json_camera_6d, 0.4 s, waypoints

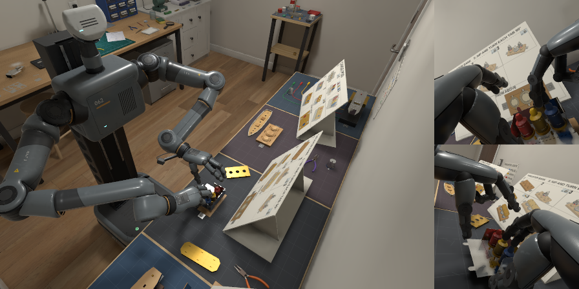R -73 198 924, 27 35 90, 88 -46 -8, 60, tips 17 9 124, 27 85 125, 6 85 125, -13 40 66. L -27 131 957, 46 84 29, -77 22 59, 96, tips 17 13 122, 29 -106 123, 6 -107 125, -13 -40 66. Base. Camera 1658, 3 -72 -70
{"right": {"position": [-0.073, 0.198, 0.924], "rotation": [-0.388, -0.814, 0.433, 0.882, -0.464, -0.081], "gripper": 0.060, "thumb": [0.017, 0.009, 0.124], "index": [0.027, 0.085, 0.125], "middle": [0.006, 0.085, 0.125], "ring": [-0.013, 0.040, 0.066]}, "left": {"position": [-0.027, 0.131, 0.957], "rotation": [-0.432, 0.497, -0.752, -0.774, 0.224, 0.593], "gripper": 0.096, "thumb": [0.017, 0.013, 0.122], "index": [0.029, -0.106, 0.123], "middle": [0.006, -0.107, 0.125], "ring": [-0.013, -0.040, 0.066]}, "base": [0.000, 0.000, 0.000]}

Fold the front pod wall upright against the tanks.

{"right": {"position": [-0.073, 0.200, 0.926], "rotation": [-0.382, -0.818, 0.431, 0.889, -0.453, -0.071], "gripper": 0.059, "thumb": [0.017, 0.009, 0.124], "index": [0.027, 0.085, 0.125], "middle": [0.006, 0.084, 0.125], "ring": [-0.013, 0.040, 0.066]}, "left": {"position": [-0.029, 0.132, 0.958], "rotation": [-0.396, 0.497, -0.772, -0.757, 0.299, 0.580], "gripper": 0.096, "thumb": [0.017, 0.013, 0.122], "index": [0.029, -0.106, 0.124], "middle": [0.006, -0.106, 0.125], "ring": [-0.013, -0.040, 0.067]}, "base": [0.000, 0.000, 0.000]}
